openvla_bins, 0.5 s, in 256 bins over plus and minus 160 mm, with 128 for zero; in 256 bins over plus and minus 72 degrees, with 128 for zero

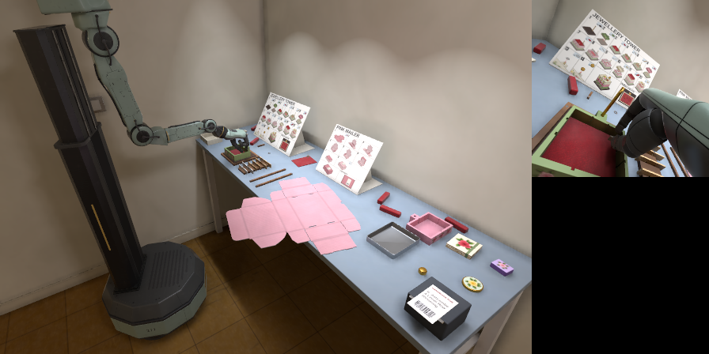R -128 -162 1799, 31 74 60, 88 -47 13, 0, tips 19 42 149, 21 70 151, 8 53 80, -13 49 75. Base. Camera 824, -5 -86 -50

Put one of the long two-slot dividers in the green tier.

128 123 125 128 128 128 0 128 128 128 128 127 128 128 128 130 128 128 129 128 128 128
